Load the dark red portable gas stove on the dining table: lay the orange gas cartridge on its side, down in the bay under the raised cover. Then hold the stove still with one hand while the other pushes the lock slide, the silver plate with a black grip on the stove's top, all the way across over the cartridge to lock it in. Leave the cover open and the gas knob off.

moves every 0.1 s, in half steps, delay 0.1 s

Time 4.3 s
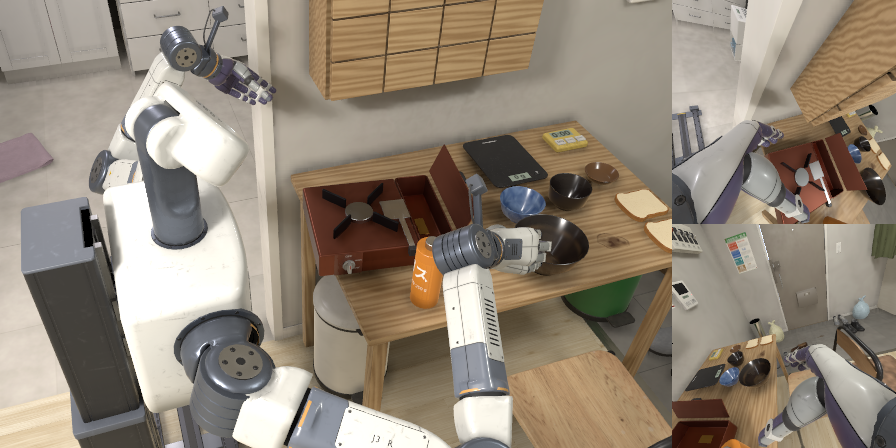C543 R579710469504563578600500495096t515488623i521606624m504606625r487607622l472604602e550713356 L466704576582552478503457410096t515512623i521394624m504394625r487393622l472396602e385737541

hold
B500501506
B500505521
B500510539
B500513551
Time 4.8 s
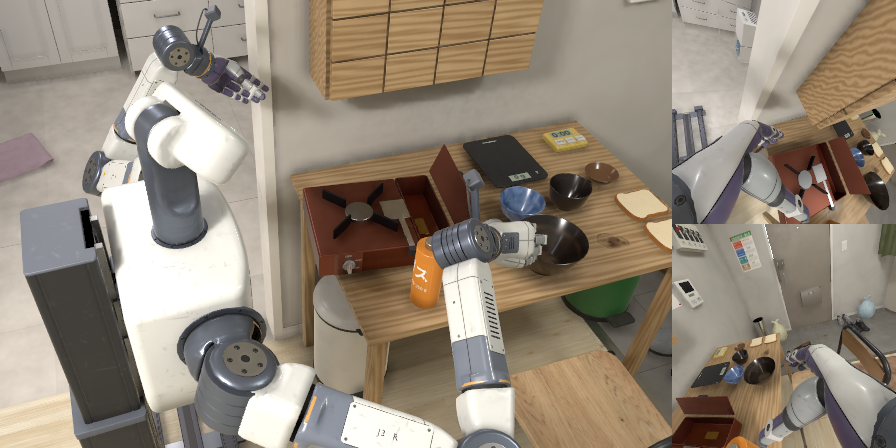C543 R577710475500563578600500500096t515488623i521606624m504606625r487607622l472604602e552713360 L460704577583553482507458410096t515512623i521394624m504394625r487393622l472396602e381737540

B501514554
B502512549
B501508535
B500504516
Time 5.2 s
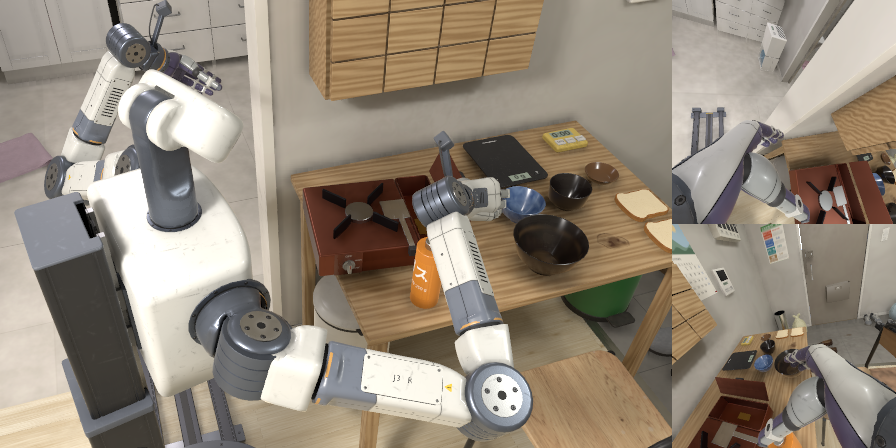C543 R565710503488563577599500515096t515488623i521606624m504606625r487607622l472604602e559713384 L434704586585552495521457412096t515512623i521394624m504394625r487393622l472396602e362737536

hold
hold
hold
hold
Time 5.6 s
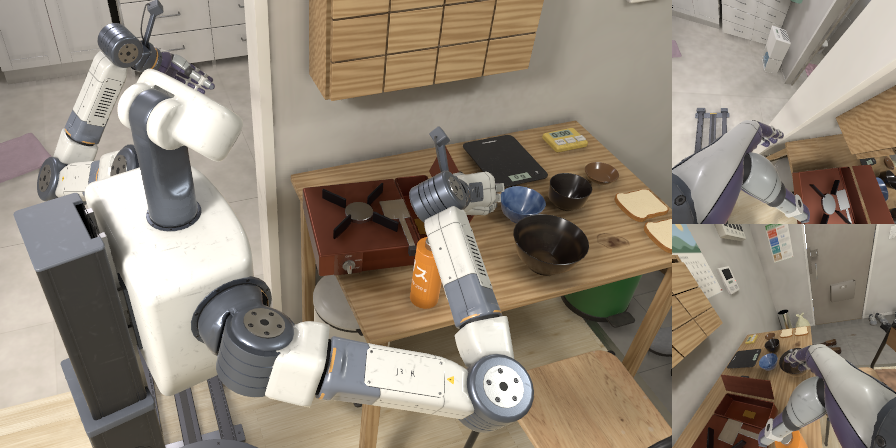C543 R564710505487563577599500516096t515488623i521606624m504606625r487607622l472604602e560713389 L432704586585552496522457412096t515512623i521394624m504394625r487393622l472396602e359737535

hold
hold
hold
hold
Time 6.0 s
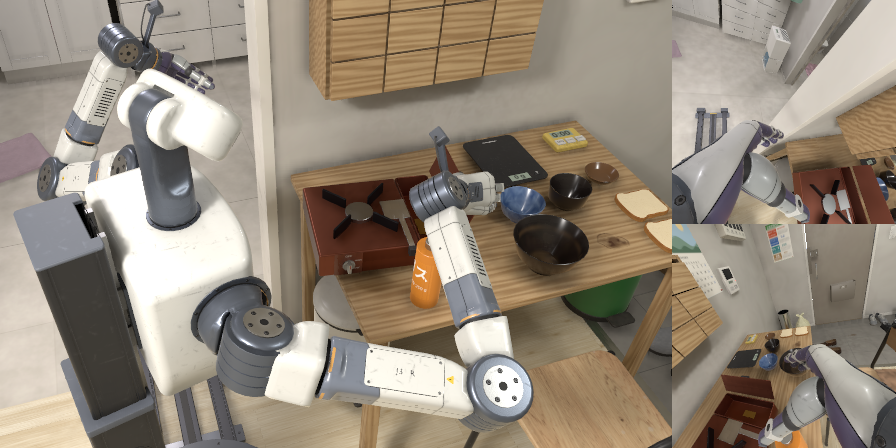C543 R564710505487563577599500516096t515488623i521606624m504606625r487607622l472604602e560713389 L431704586585552496522457412096t515512623i521394624m504394625r487393622l472396602e359737535

Lr500501500
Li501500500m501500500r500518501l500505503
Li502500500r501547490l503533506
Li502500500m502500500r502562461l507560489
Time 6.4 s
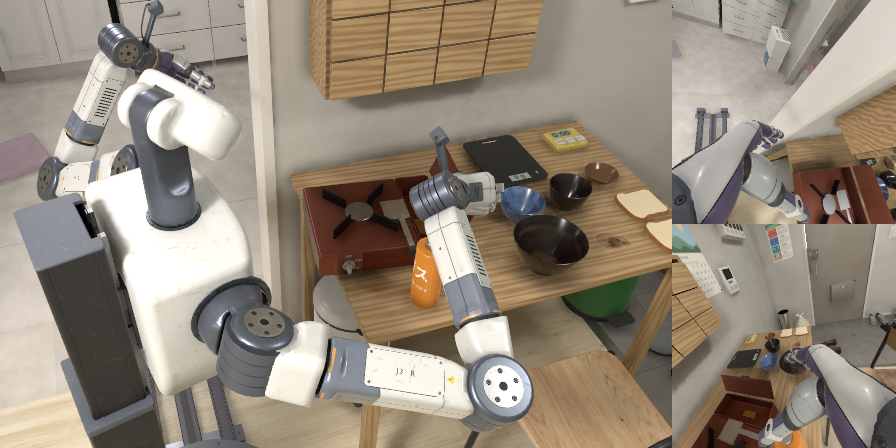C543 R564710505487563577599500516096t515488623i521606624m504606625r487607622l472604602e560713389 L431704586585552496522457412096t515512623i522395624m504394625r488405623l472399604e359737535

Lr502543450l507557460
Lr501517458l502529455
Ll500504471
Lr501501493l500498489
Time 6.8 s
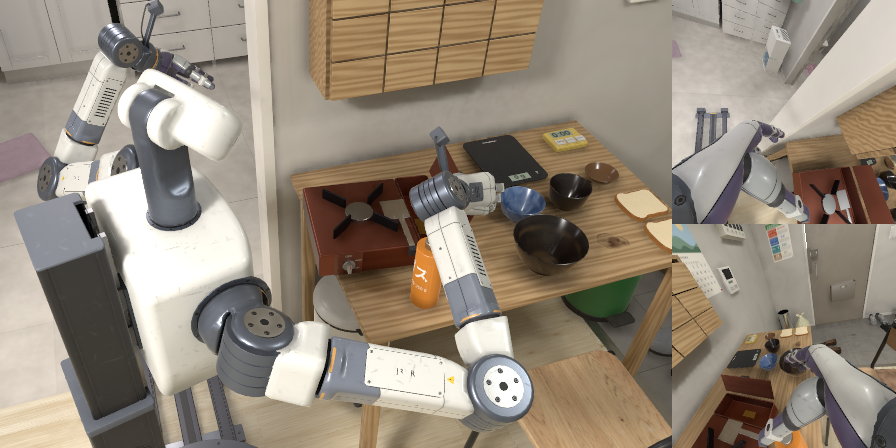C543 R564710505487563577599500516096t515488623i521606624m504606625r487607622l472604602e560713389 L432704586585552496522457412096t515512623i523394624m506394625r489459570l478462566e359737535

hold
Rt514509502i501506498m500502500
Rt545536498i502518491m500514497r499507498l499501499 Ll501500499
Rt559566481i504527484m500523494r498516493l497504498
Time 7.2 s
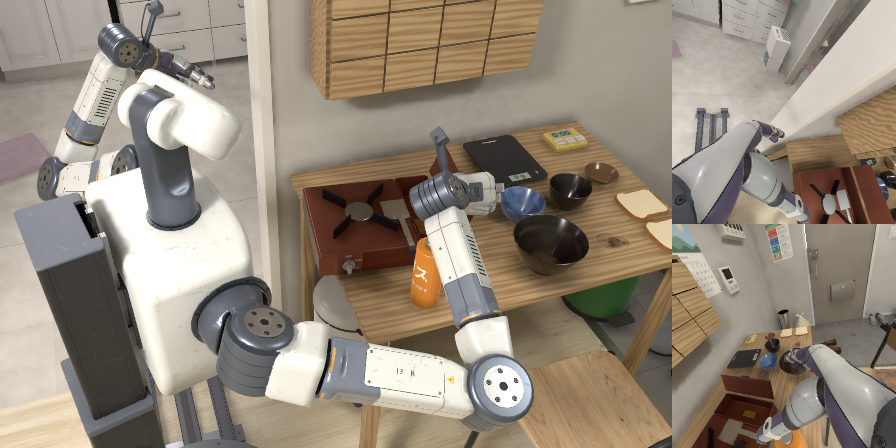C543 R564710505487563577599500516096t524493625i522608623m504608625r487607622l472604602e560713389 L432704586585552496522457412096t515512623i523394624m506394625r490460566l478461560e359737535

Rt541585461i504530477m500535485r496530483l493511492
Rt501581454i503519483m500528484l490519483
Rt480553468i502510490m501521484r497520484l492513488
Rt481523487m501509492
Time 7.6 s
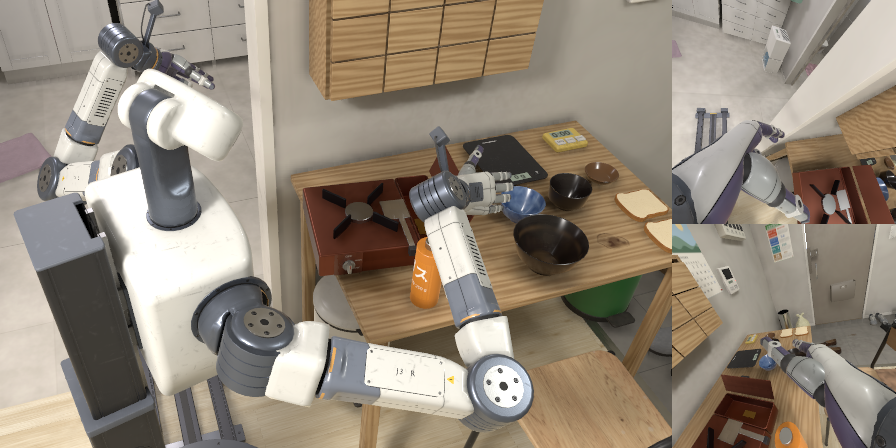C543 R564710505487563577599500516037t574589581i526638604m504646610r484637606l464618592e560713389 L432704586585552496522457412096t515512623i523394624m506394625r491460566l479461560e359737535

Rt493502501i498494505m500498502r499504495
Rt496488509i491466522m499465520r500482513l499495504
Rt490474513i490434525m499415511r504431519l504463516
Rt478462509i495427513m501405474r507403486l513428500
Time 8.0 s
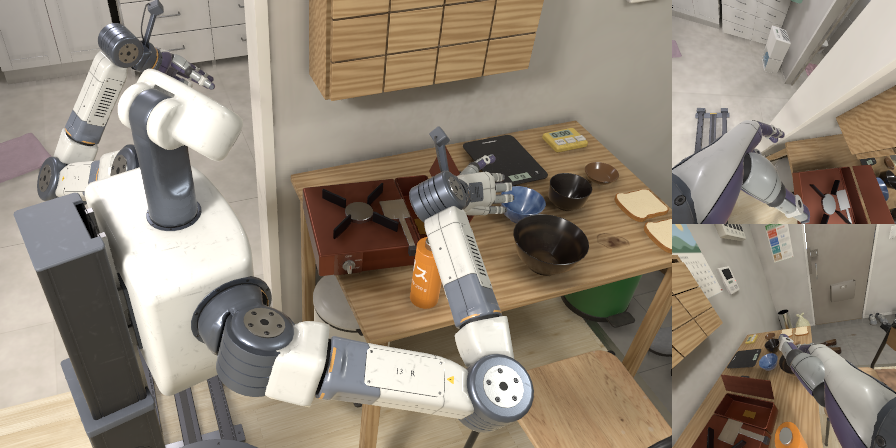C543 R564710505487563577599500516013t558594583i520616619m504628620r483632608l461616593e560713389 L432704586585552496522457412096t515512623i523394624m506394625r491460566l479461560e359737535

Rt467456496i500446500m503434450r507423452l516429467
Rt475469493i501476496r504466455l506460456
Rt486483494i500493498l505491470
Rt493494498m500499496r500499493l503500490
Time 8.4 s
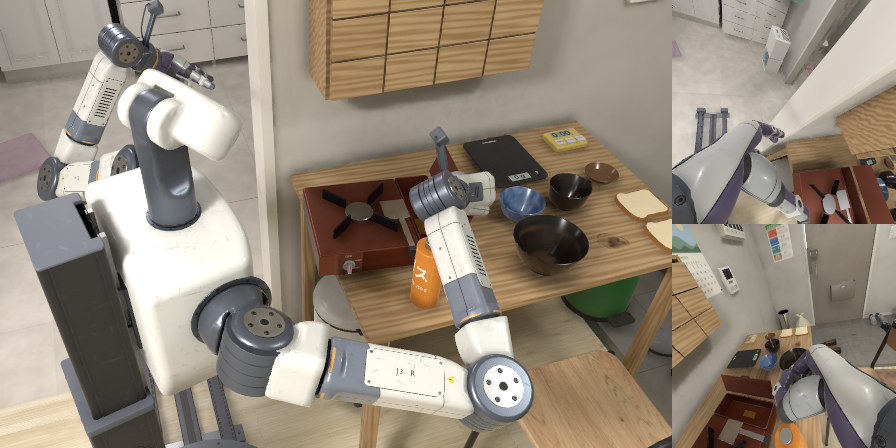C543 R564710505487563577599500516000t528548584i517549625m506544577r490540572l476538566e560713389 L431704586585552496522457412096t515512623i523394624m506394625r491460566l479461560e359737535

Rt497499498r500500495l501500497 Lt500496501i500506501m500505500
R500502497500498497500t498499499m500500499r500501496 Lt500488501i500515501m500512500
R499506493502494493500t499499498 Li501514501m500512500
R499512483506486488500t499500498 Lt500487500i501511500m500512500
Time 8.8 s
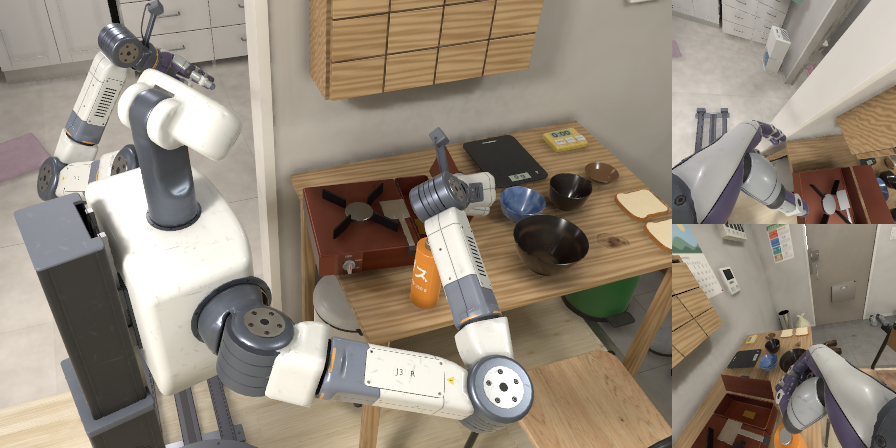C543 R564710505487563577599499517000t523544582i517548625m506543574r490540566l478539560e560713388 L431704586585552496522457412085t515504624i523406626m506402625r491460566l479461560e359737535

R500516474508480481500t499500499 Lt500488500i500504500m500512500
R501520469508476475500 Lt500494500i500504500m500505500
R499522467510474474500 Lt500494500i500504500m500505500
R500524464510472474500 Li500504500m500503500
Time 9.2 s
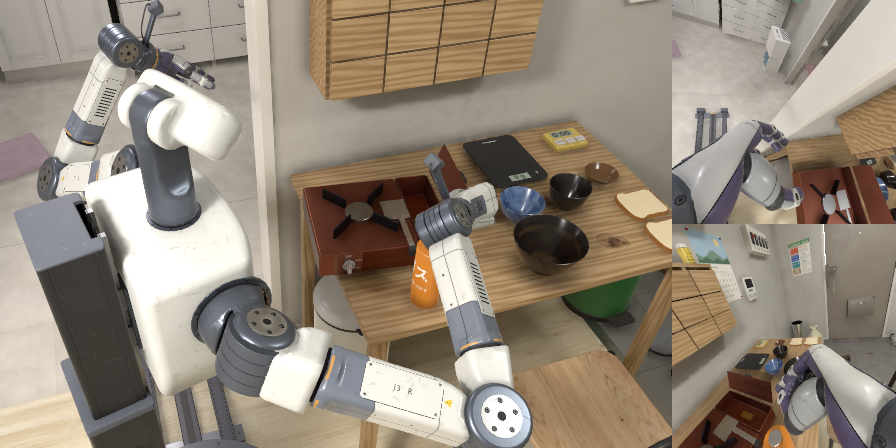C543 R564714500485561578594484531000t522544581i517547624m506543574r490540566l478539560e558716378 L432704586585552496522457412064t515492624i524413626m506414625r491460566l479461560e359737535

R500524464510472471500 Lt500496500i500501500m500502500
R500524464510472471500 Lt500489499i499504499m500506499r500499498l500500498
R500524464511472473500 Lt499500500i500501500m500501500r499500500l500500499
R501524466511472473500 Lt500503500l500501500
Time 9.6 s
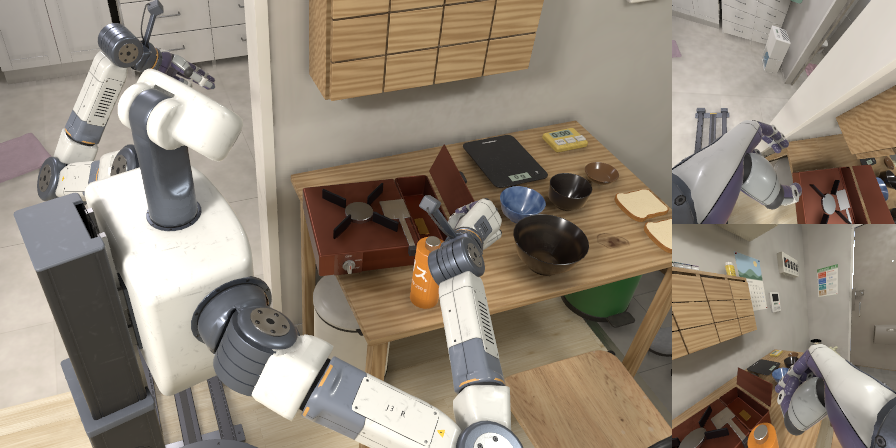C543 R563718492482559578581463546000t521544581i517547624m506543574r490540566l478539560e553718364 L432704586585552496522457412051t515485624i523418625m506419625r491460565l479461559e359737535

R501524466510470474500 Lr500500501l500500501
R501522469508472475500
R500518472510476477500
R501514479507484484500
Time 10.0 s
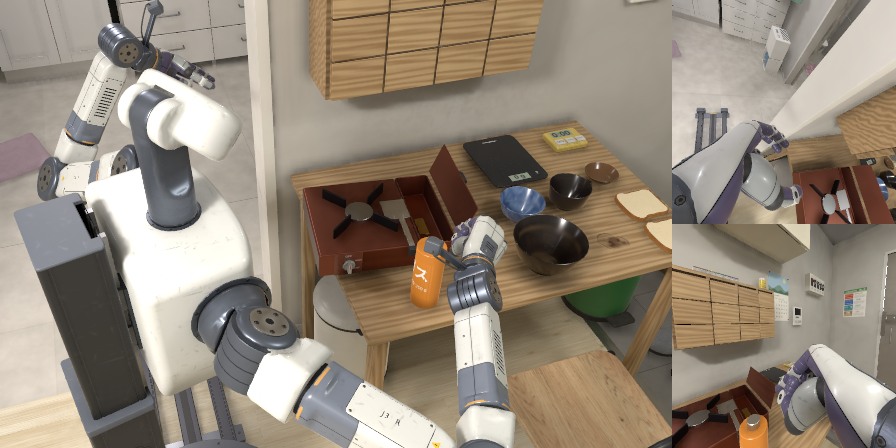C543 R563723486477558578562447558000t521544581i517547624m506543574r490540566l478539560e549713353 L432704586585552496522457412058t515490624i524417626m506417625r490460566l479461560e359737535

R500508487504490489500
R499504493
R500502497500498497500
hold
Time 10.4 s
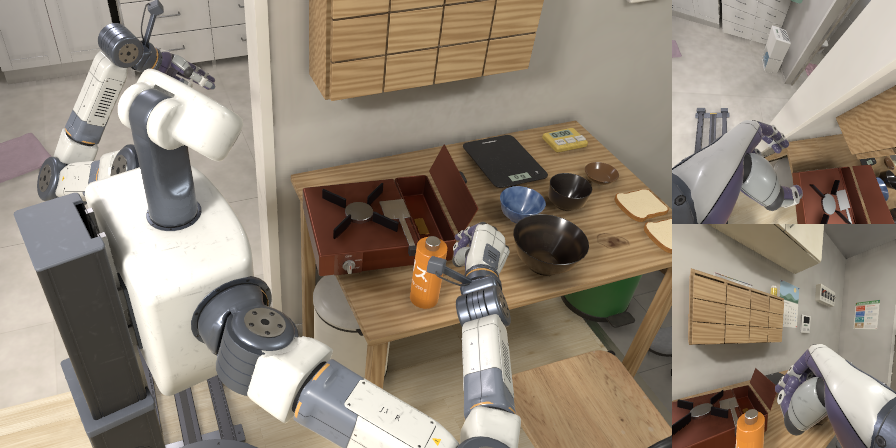C543 R563724483477558578554441560000t521544581i517547624m506543574r490540566l478539560e549707350 L432704586585552496522457412058t515490624i524417626m506417625r490460566l479461560e359737535

hold
hold
hold
hold
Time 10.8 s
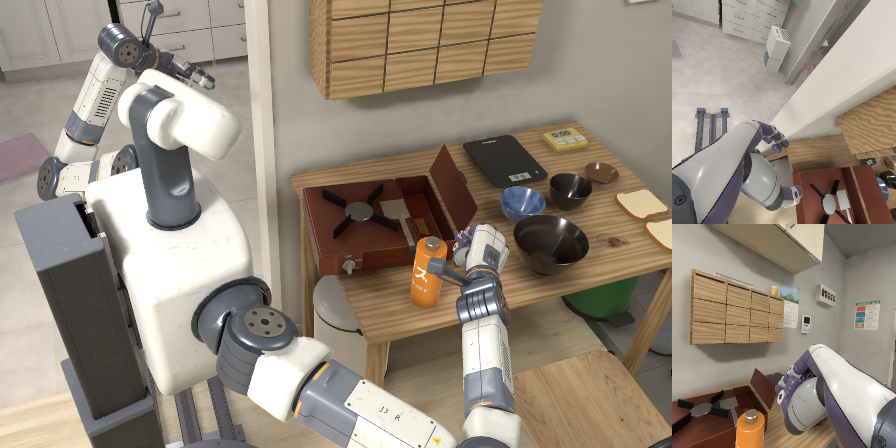C543 R563725483477558578554440560000t521544581i517547624m506543574r490540566l478539560e549707350 L432704586585552496522457412058t515490624i524417626m506417625r490460566l479461560e359737535

hold
L503502500
L507504502499502498500
L512510506499504498500e507510502
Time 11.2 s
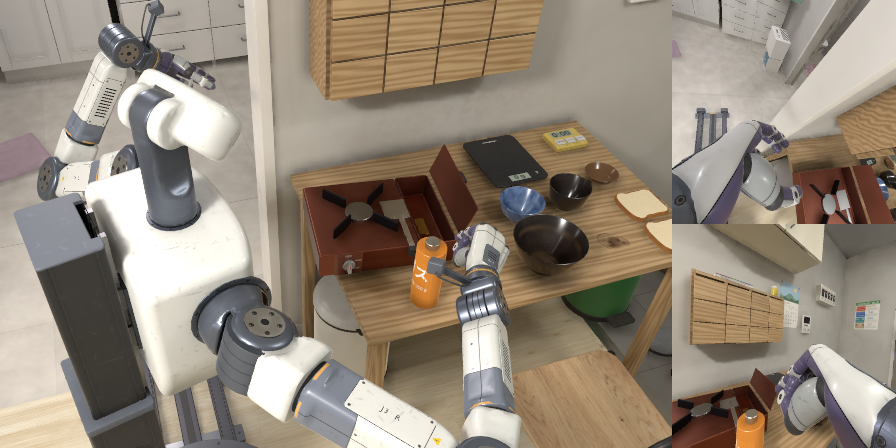C543 R563725483477558578554441560000t521544581i517547624m506543574r490540566l478539560e549707350 L432704586585552496522457412058t515490624i524417626m506417625r490460566l479461560e359737535

L516514507500506497500e517518505
L523518510499508496500e521520506
L530520509499510496500e522520508
L539522510499512496500e526522510
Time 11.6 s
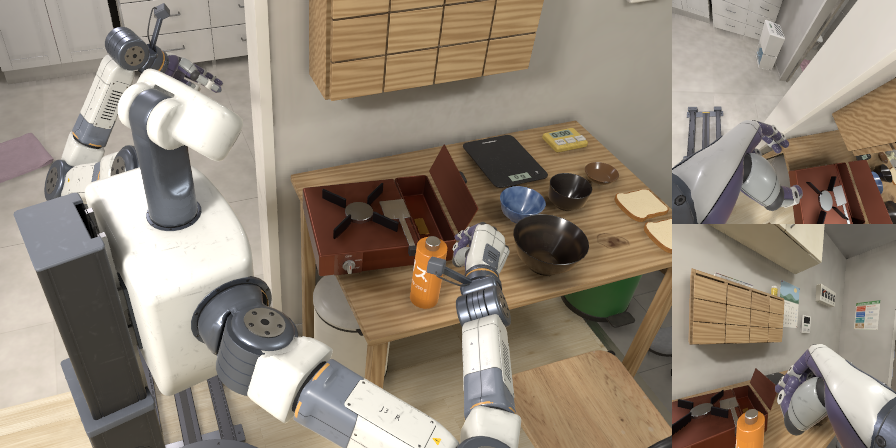C543 R563725483477558578554441560000t521544581i517547624m506543574r490540566l478539560e549707350 L436707587586550491516456412058t515490624i524417626m506417625r490460566l479461560e362739536

L546524509501514494500e533524512
L553528509499516493500e538528513
L563530508499518493500e543528515
L572528506502520493500e548526518
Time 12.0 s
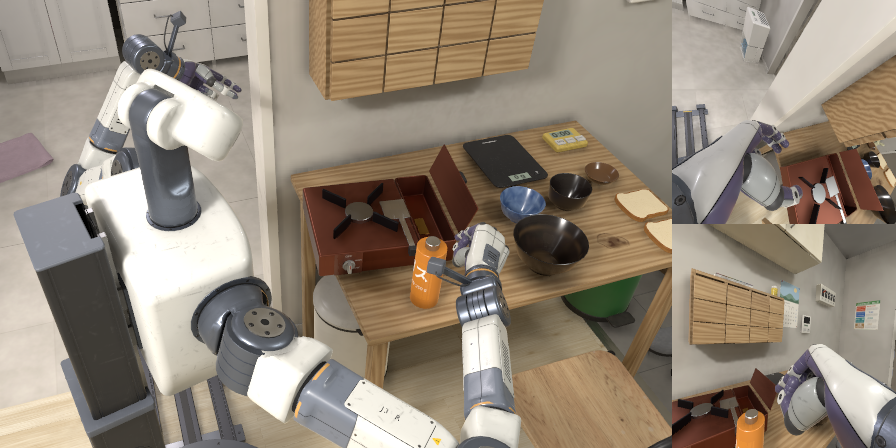C543 R563725483477558578554441560000t521544581i517547624m506543574r490540566l478539560e549707350 L446712589587546482505455411058t515490624i524417626m506417625r490460566l479461560e368744538

L582526503505522493500e555528520
L591524498505524493500e559526522
L599520492507526492500e563522524
L607518486509528492500e568520524
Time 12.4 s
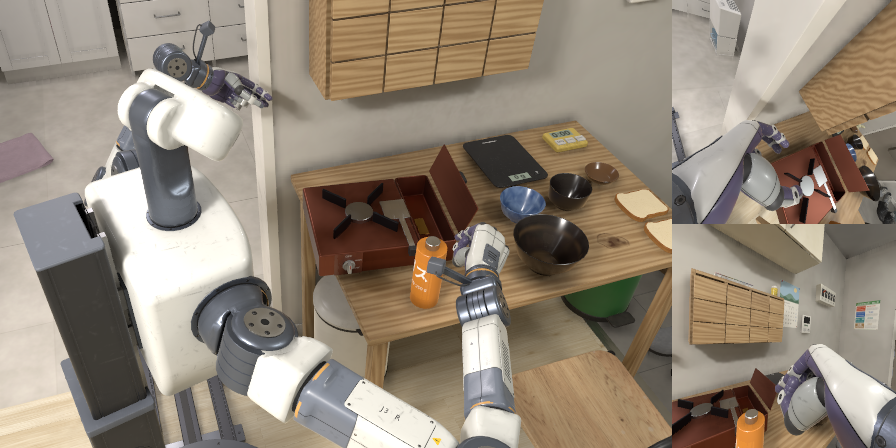C543 R563725483477558578554441560000t521544581i517547624m506543574r490540566l478539560e549707350 L464717588585543468488458410058t515490624i524417626m506417625r490460566l479461560e379750542

L612514479512530493500e573518523
L620508473513532494500e577512525
L625506464513532494500e580506526
L624510454516532497500e582504522
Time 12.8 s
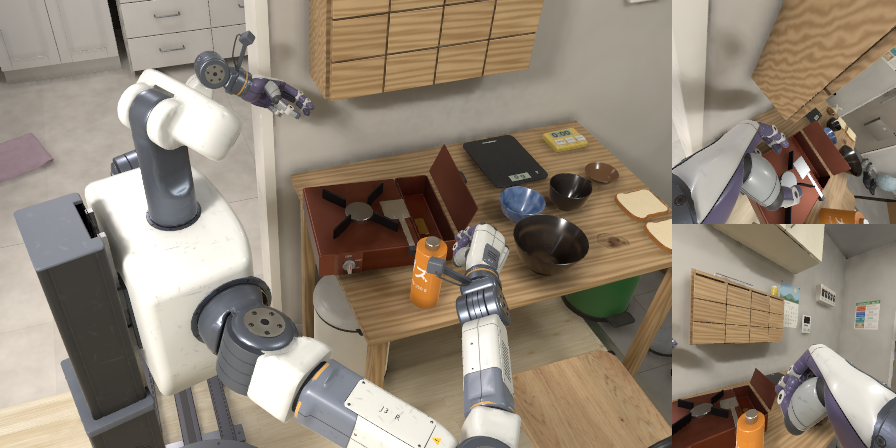C543 R563725483477558578554441560000t521544581i517547624m506543574r490540566l478539560e549707350 L487720583578543454466466412058t515490624i524417626m506417625r490460566l479461560e394753548

L621518443517532502500e583504518
L619526435517532505500e584502515
L618532423518534509500e586498511
L612532415520534512500e586494508
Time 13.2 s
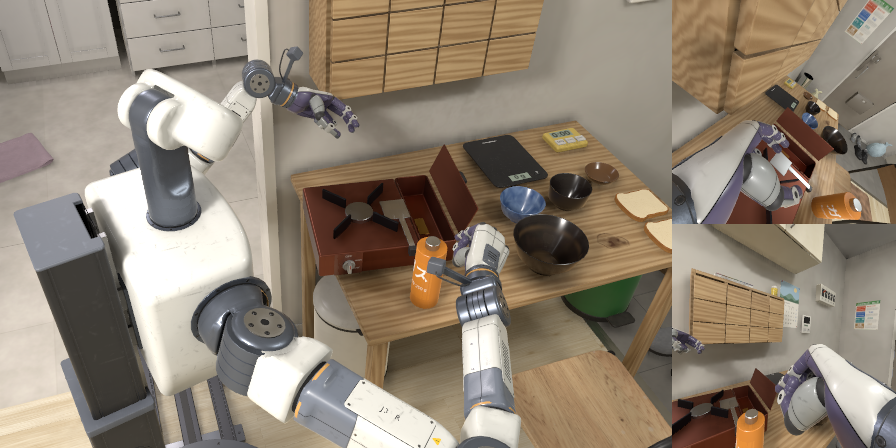C543 R563725483477558578554441560000t521544581i517547624m506543574r490540566l478539560e549707350 L512725570564550442446475419058t515490624i524417626m506417625r490460566l479461560e411753552

L603528412523534512500e585488506
L598526408524534511500e582484506
L590522407527534511500e579480506
L581520409529532510500e575476504
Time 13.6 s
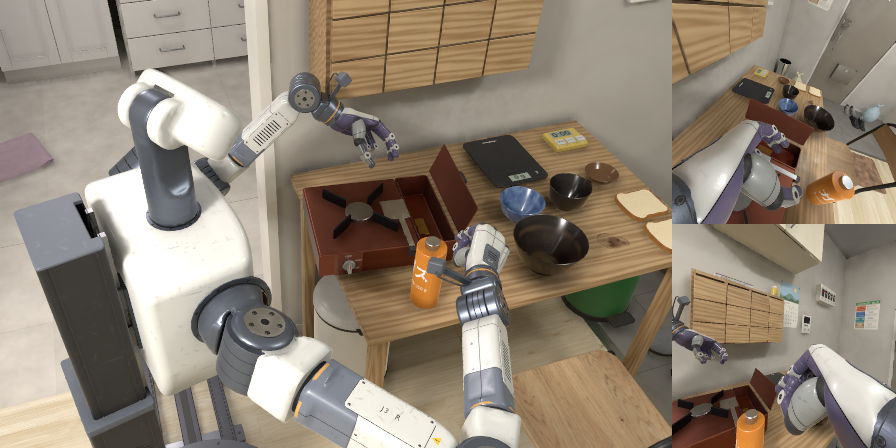C543 R563725483477558578554441560000t521544581i517547624m506543574r490540566l478539560e549707350 L532731551544565438429482431058t515490624i524417626m506417625r490460566l479461560e428751553

L570518415530530509500e571472502
L561516420530530509500e564472500
L551516426532528508500e560468501
L544514434532524508500e554468500
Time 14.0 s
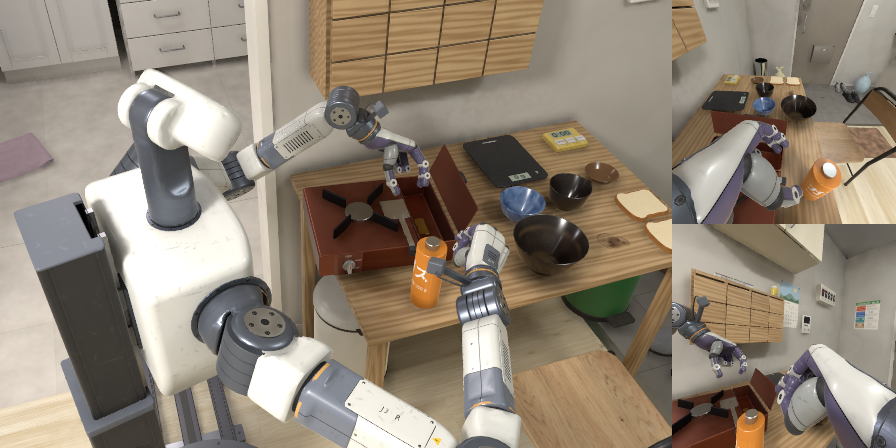C543 R563725483477558578554441560000t521544581i517547624m506543574r490540566l478539560e549707350 L545735534526580446416491446058t515490624i524417626m506417625r490460566l479461560e444745553

L538514441529522507500e548470500
L531512449527520504500e543472496
L527512457525518506500e537472498
L521508465522514505500e532474498
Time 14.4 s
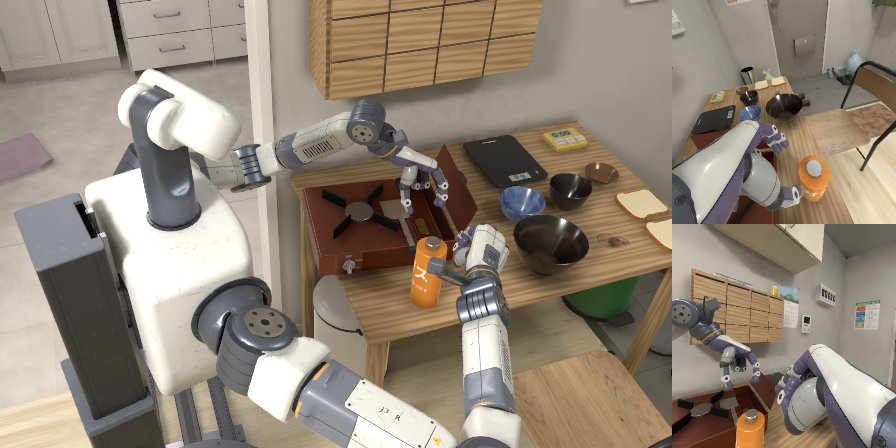C543 R563725483477558578554441560000t521544581i517547624m506543574r490540566l478539560e549707350 L552738523515591461409497458058t515490624i524417626m506417625r490460566l479461560e454739553

L517508473518512503500e526478497
L512506477514510502500e519484498
L509504485511508501500e514488499
L505502491508504501500e510492500
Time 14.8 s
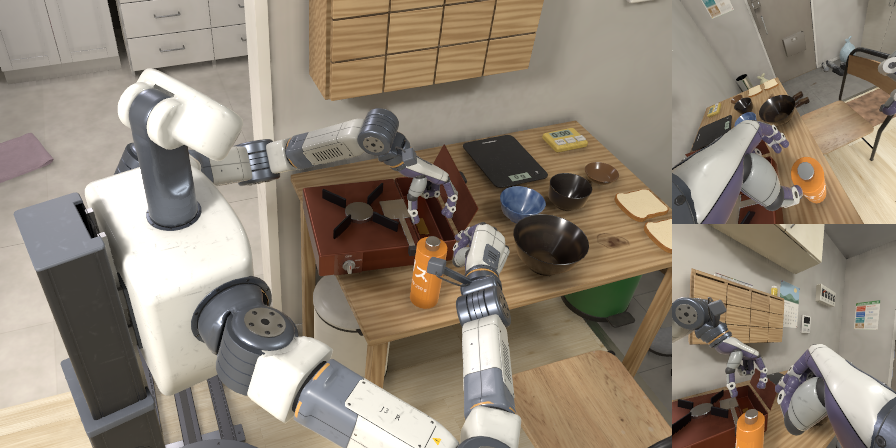C543 R563725483477558578554441560000t521544581i517547624m506543574r490540566l478539560e549707350 L555740518510595471406499466058t515490624i524417626m506417625r490460566l479461560e459734553

hold
hold
hold
L500508497t500495500i500505500m500505500
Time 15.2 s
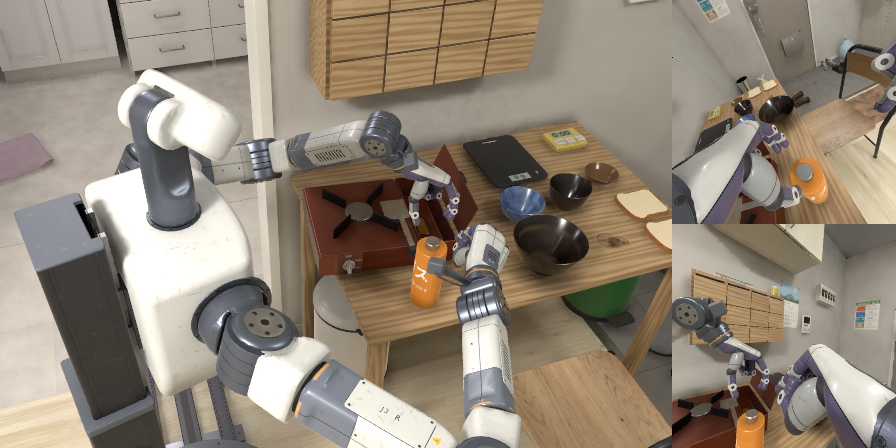C543 R563725483477558578554441560000t521544581i517547624m506543574r490540566l478539560e549707350 L555740517509596474406500467058t515490624i524417626m506417625r490460566l479461560e461733552

L501520494
L501534489t500499500i500501500m500501500
L502544486t500492499i500503499m500503499r500500499l500500499
L503548485t500497500i500502500m500502500r499500500l501500500
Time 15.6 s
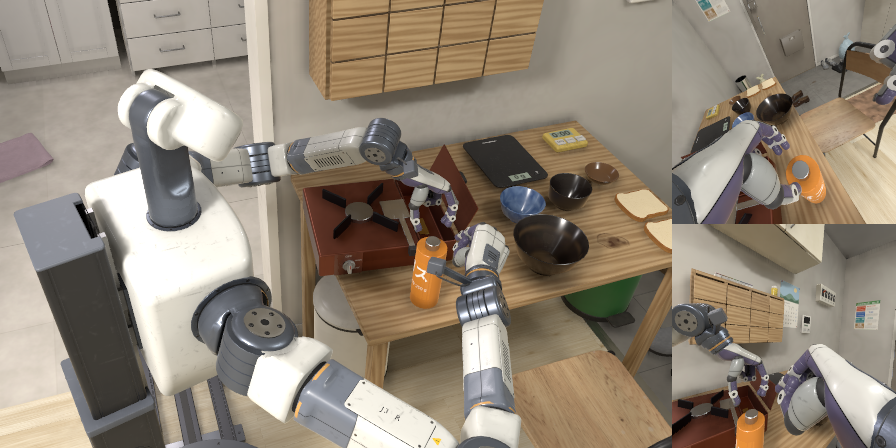C543 R563725483477558578554441560000t521544581i517547624m506543574r490540566l478539560e549707350 L556745516509596474406500467051t515486624i524420626m506421625r490460566l479461560e460735552

L503544487t500492499i500505499m500505499r500500499l500500499
L502534490t500500501i500501500m501500500r500500501l500500501
L502524493t500497500i500505500m500504500
L502512496t500498501m500504501
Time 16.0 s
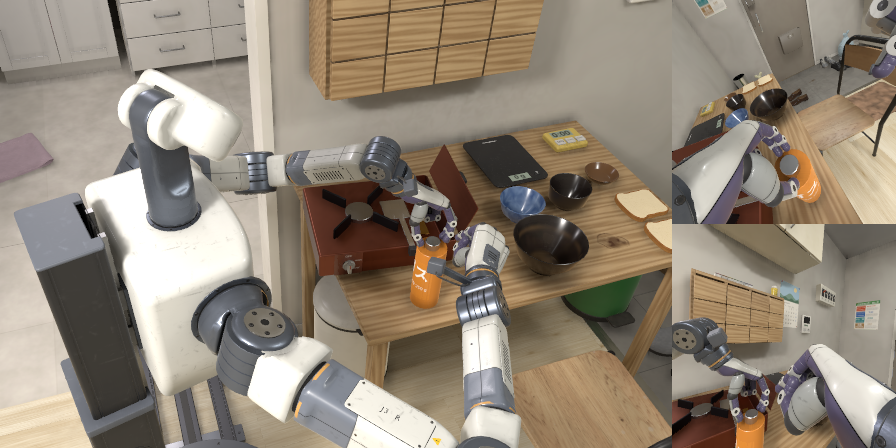C543 R563725483477558578554441560000t521544581i517547624m506543574r490540566l478539560e549707350 L556753513509596474406500467041t515481624i524424625m506424625r490460566l479461559e459740550

L502506499t500496500
Lt500496500i500504500m500504500r500500499
Lt500496500i500504500m500505500
Lt500496500i500504500m500505500
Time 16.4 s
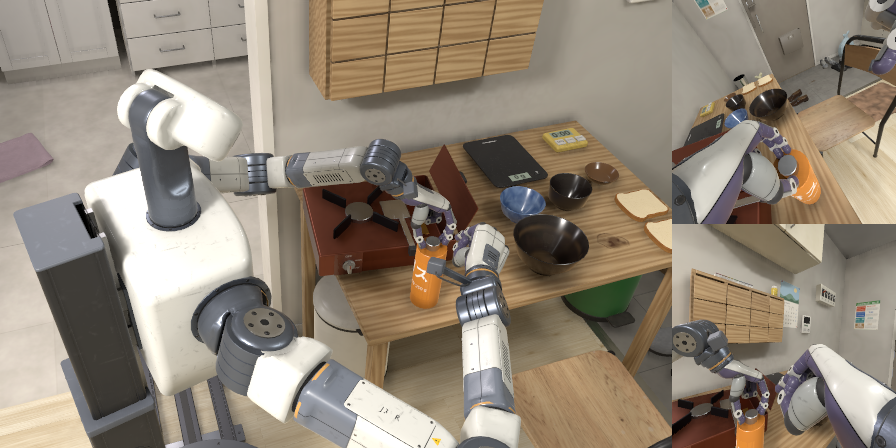C543 R563725483477558578554440560000t521544581i517547624m506543574r490540566l478539560e549707350 L556754513510596474406501467032t515477624i524430625m506428625r490460566l479461560e458740549

Lt500501500i500504500m500504500
Li500504500m500504500
Li500499500m500504500
R500500500 Li500499500m500504501
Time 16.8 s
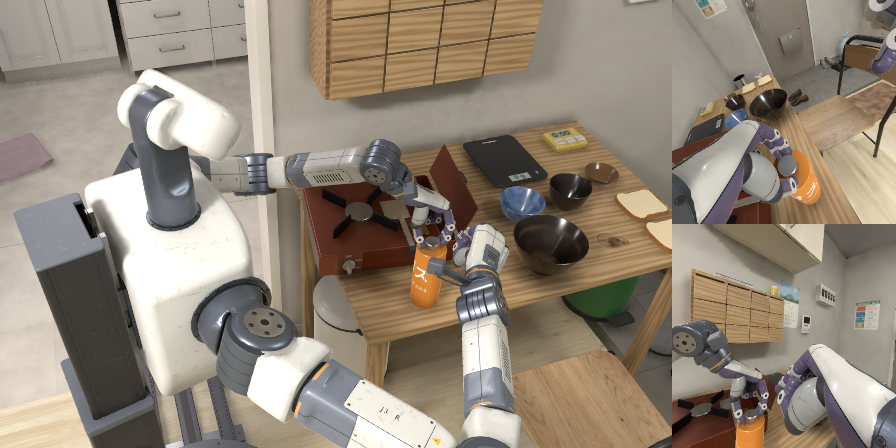C543 R563725483477558578554441560000t521544581i517547624m506543574r490540566l478539560e549707350 L556754513510596474406501467029t515477624i524434625m507433625r490460566l479461560e458740549

Lt500494499i499503499m500501500l500500499
Lt501481496i499510498m499506498r500500498l500500498
Lt502470491i498515496m499512495r500500497l501500497
Lt503469489i498516495m499515494r500500497
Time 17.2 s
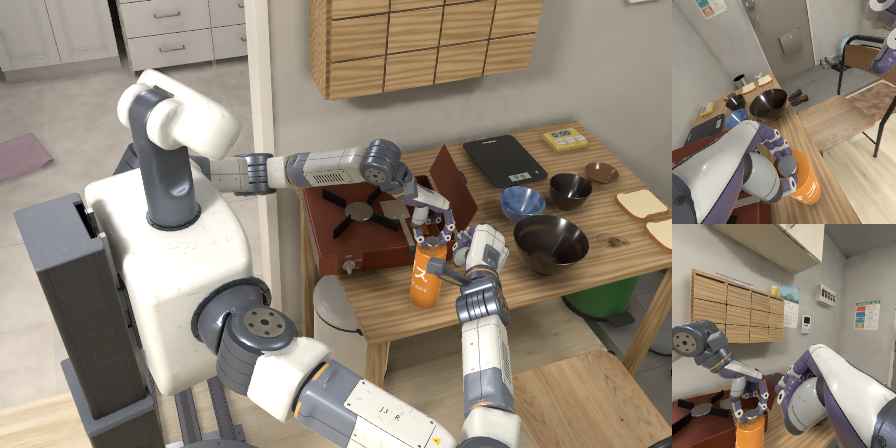C543 R563725483477558578554440560000t521544581i517547624m506543574r490540566l478539560e549707350 L556754513510596474406501467025t515475624i524434625m506434625r490460565l478461559e458740549

L500502500t503469488i498517494m499516493r500500497l501499497
L501500502r500500497
L501496502r500500497l500500498
L500488503t502476492i497513496m500512495r500500497l500500498
